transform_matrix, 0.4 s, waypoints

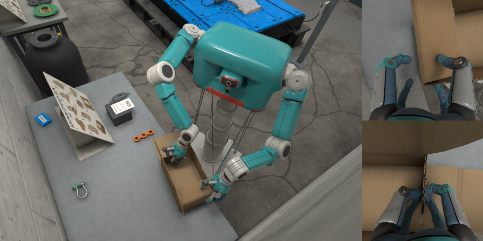R 495 -82 878, 32 -22 -92, -94 -22 -27, 0, tips 0 -5 120, 10 0 117, 0 8 122, -9 0 117. L 567 166 924, 35 -23 -91, -3 -97 24, 67, tips 0 42 123, 38 0 123, 0 -38 123, -40 0 123. Base. Camera 965 198 1953, -53 -28 -80, -52 85 5
right matrix: 0.145 -0.937 0.317 0.495 -0.949 -0.223 -0.223 -0.082 0.280 -0.268 -0.922 0.878; gripper: 0.000; thumb: 0.000 -0.005 0.120; index: 0.010 0.000 0.117; middle: 0.000 0.008 0.122; ring: -0.009 0.000 0.117
left matrix: 0.938 -0.031 0.346 0.567 0.053 -0.971 -0.232 0.166 0.343 0.235 -0.909 0.924; gripper: 0.067; thumb: 0.000 0.042 0.123; index: 0.038 0.000 0.123; middle: 0.000 -0.038 0.123; ring: -0.040 0.000 0.123
base: 0.000 0.000 0.000

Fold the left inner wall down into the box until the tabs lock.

right matrix: 0.155 -0.941 0.301 0.491 -0.952 -0.223 -0.210 -0.083 0.264 -0.254 -0.930 0.859; thumb: 0.000 0.019 0.100; index: -0.016 0.000 0.097; middle: 0.000 -0.030 0.084; ring: 0.016 0.000 0.096
left matrix: 0.924 -0.155 0.349 0.571 -0.073 -0.968 -0.239 0.168 0.375 0.195 -0.906 0.922; gripper: 0.053; thumb: 0.000 0.036 0.123; index: 0.034 0.000 0.122; middle: 0.000 -0.034 0.123; ring: -0.035 0.000 0.122
